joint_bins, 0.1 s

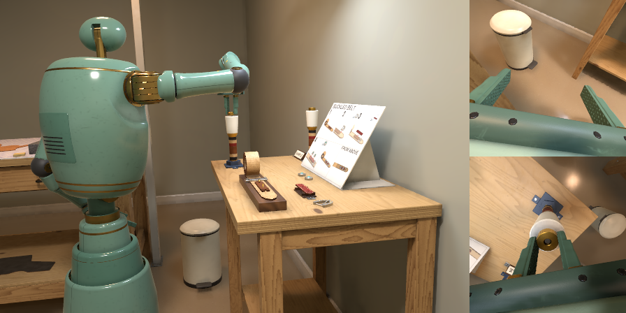R joints 99 41 -75 87 -139 135 173, 527 -243 1103, -1 0 -100, -6 100 0, 30. L joints -22 4 0 76 134 -20 -137, 295 226 599, 81 -22 -54, -33 -94 -12, 110. Torso joints 337. Base. Camera -841 -1236 1201, 80 58 -17, 58 -81 -4

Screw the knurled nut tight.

132 129 122 128 135 122 93 103 128 128 128 128 128 128 128 255 128 128 128 128
